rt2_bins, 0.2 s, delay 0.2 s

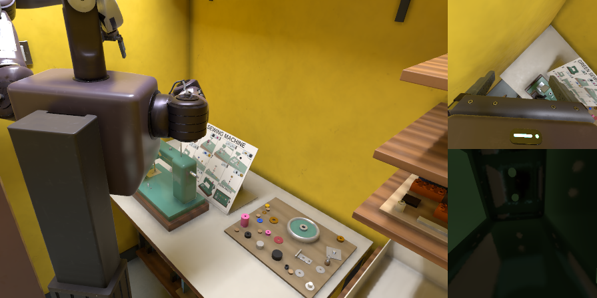R 436 76 73, 0 -1 -100, -65 -76 0, 31. L 601 215 554, 38 -1 -92, -1 -100 1, 110. Base. Camera -601 -372 822, 87 7 -48, 11 -99 6

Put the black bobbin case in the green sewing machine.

0 128 128 128 128 128 128 147 128 128 128 128 128 128 0 128 128 128
